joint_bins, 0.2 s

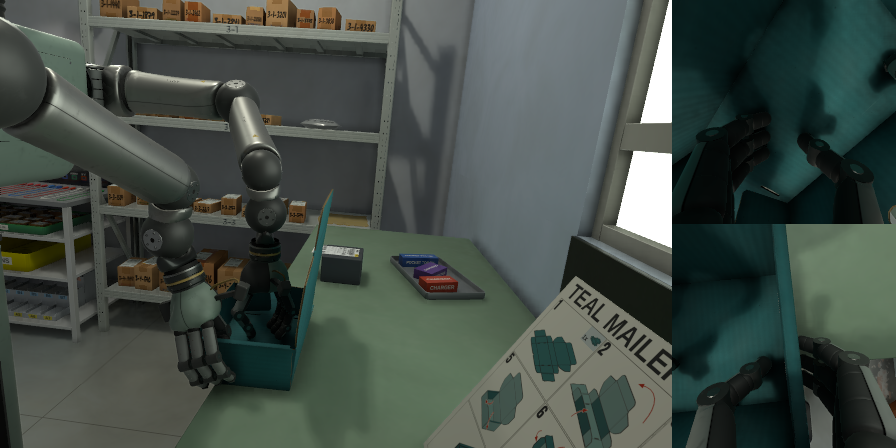R joints 90 27 -118 110 -62 -32 -100, 522 -124 822, 38 -3 -92, 0 -100 3, 28, tips 0 -24 145, 23 22 147, 0 22 146, -23 22 146. L joints 92 6 -118 78 -63 7 -163, 552 25 820, 1 0 -100, -82 -57 -1, 30, tips 0 25 144, 23 -23 146, 0 -23 146, -23 -23 146. Torso joints 743. Base. Camera 737 -710 1218, -8 97 -23, 99 9 7

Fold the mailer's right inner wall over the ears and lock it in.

128 128 128 128 128 128 128 58 128 130 128 128 127 128 128 127 128 128 126 128 128 128 128 128 128 128 128 30 128 120 126 128 132 127 128 132 127 128 132 127 128 128 128 128
